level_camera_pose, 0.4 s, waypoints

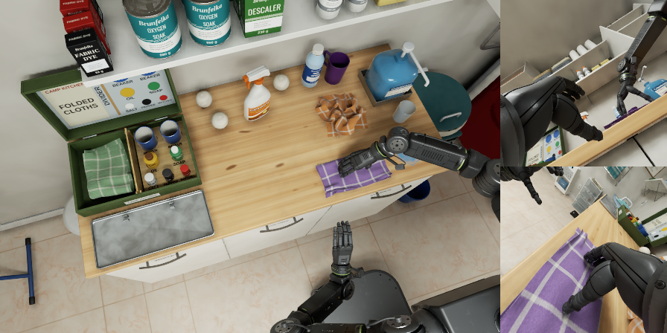R 389 1159 441, -2 100 -1, -96 -2 -29, 81, tips 13 -10 103, 18 89 104, 3 89 106, -11 90 103, -24 88 86. L 322 1151 230, -5 10 99, 1 99 -10, 71, tips 13 3 105, 18 -81 105, 3 -81 105, -10 -81 102, -23 -80 90. Base. Camera 2077, 1 93 37, 100 -1 0
R597790360498600499404498471081t500500500i500500500m500500500r500500500l500500500 L581788308495510599501599490071t500500500i500500500m500500500r500500500l500500500 B500500500

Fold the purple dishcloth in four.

R597791360t500500501 Ll500499500
